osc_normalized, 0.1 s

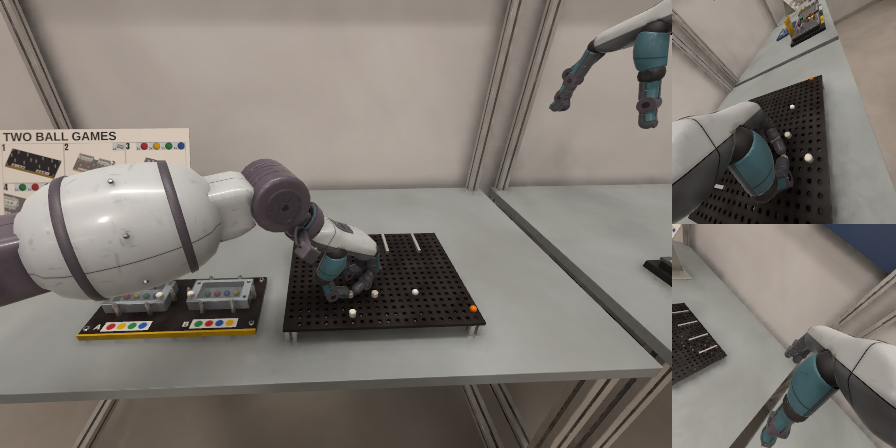R 603 -676 1138, 0 0 -100, 100 0 0, 119, tips 21 -14 152, 30 130 154, 6 130 155. L 647 -228 838, 0 0 -100, -14 99 0, 0, tips 24 -44 133, 28 -70 136, 9 -54 87. Base. Head -23 31. Camera 262 -35 1247, 79 -34 -52, -39 -92 0

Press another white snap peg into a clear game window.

[0.000, 0.000, 0.000, 0.000, 0.000, 0.000, -1.00, 0.000, 0.000, 0.000, 0.000, 0.000, 0.000, 0.000, 0.000, 0.000, 0.001, -0.001, 0.033, 0.000, 0.000, 0.000, 1.00, -0.006, 0.013, 0.001, -0.004, -0.011, 0.002, 0.000, 0.000, -0.008, 0.000, 0.000, 0.000, 0.000, 0.000]
